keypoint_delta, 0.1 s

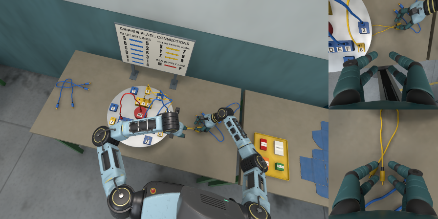R 300 1125 402, -50 87 -5, -10 0 99, 20, tips 18 -18 131, 19 18 131, -19 18 131, -19 -18 131. L 119 885 287, 22 96 15, 94 -17 -28, 23, tips 19 20 131, 19 -19 131, -19 -20 131, -19 20 131. Base. Camera 1939, 6 91 41, 100 -7 0

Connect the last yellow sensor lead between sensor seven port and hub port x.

R500515500501500496500500505t500501500i500500500m500500500r500501500 L500500500504499498496501501t500500500i500499500m500500500r500500500 B500500500
